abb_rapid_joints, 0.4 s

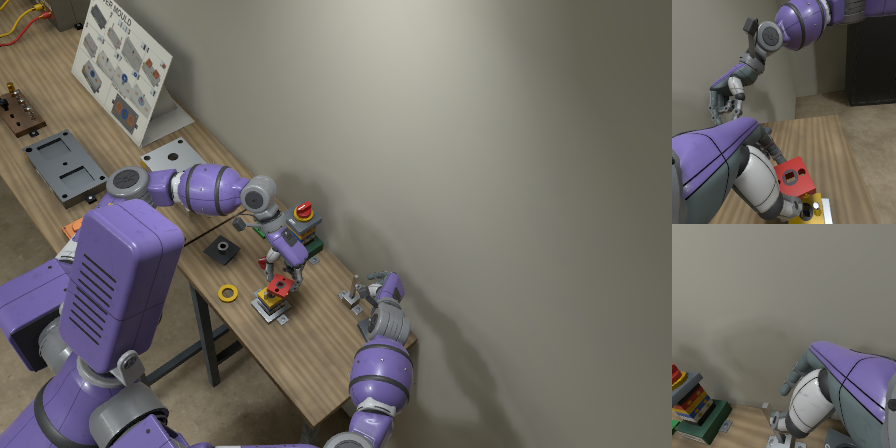R joints 133 46 -105 85 -68 27 -136, 663 -98 139, -1 73 -68, 100 1 0, 13, tips 15 27 124, 15 67 125, 7 44 74, -10 41 66. L joints 120 37 -79 89 115 -68 -13, 515 28 123, -30 -13 -95, -39 92 -1, 28, tips 15 -16 125, 15 -74 125, 6 -45 64, -10 -42 57. Torso joints 343. Base. Camera 52 -519 1310, 45 40 -80, 75 -66 9
T_ROB_R: MoveAbsJ [132.9,46.4,-105.4,84.7,-67.8,27.3,-136.1], vmax, fine, tool0;
T_ROB_R: g_MoveTo 12.8;
T_ROB_R: Set_thumb [15.2,27.2,124.1];
T_ROB_R: Set_index [15.2,66.6,125.2];
T_ROB_R: Set_middle [6.5,43.5,74.3];
T_ROB_R: Set_ring [-9.9,40.5,66.4];
T_ROB_L: MoveAbsJ [120.5,37.4,-79.0,89.2,114.9,-67.8,-12.5], vmax, fine, tool0;
T_ROB_L: g_MoveTo 28.3;
T_ROB_L: Set_thumb [15.4,-16.4,124.7];
T_ROB_L: Set_index [15.1,-74.4,125.4];
T_ROB_L: Set_middle [6.3,-45.0,63.5];
T_ROB_L: Set_ring [-10.1,-42.3,56.5];
Set_torso [343.1];
Set_base [0.0,0.0,0.0];

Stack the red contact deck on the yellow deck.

T_ROB_R: g_MoveTo 12.7;
T_ROB_R: Set_thumb [14.9,26.8,124.3];
T_ROB_R: Set_index [14.8,66.4,125.3];
T_ROB_R: Set_middle [6.4,43.5,73.9];
T_ROB_R: Set_ring [-9.9,40.5,66.5];
T_ROB_L: MoveAbsJ [118.5,32.7,-76.1,80.3,120.5,-80.4,-31.0], vmax, fine, tool0;
T_ROB_L: g_MoveTo 12.9;
T_ROB_L: Set_thumb [16.3,-29.2,122.5];
T_ROB_L: Set_index [16.5,-62.7,123.5];
T_ROB_L: Set_middle [6.3,-45.0,63.4];
T_ROB_L: Set_ring [-10.1,-41.9,56.7];
Set_base [-0.2,0.1,0.0];
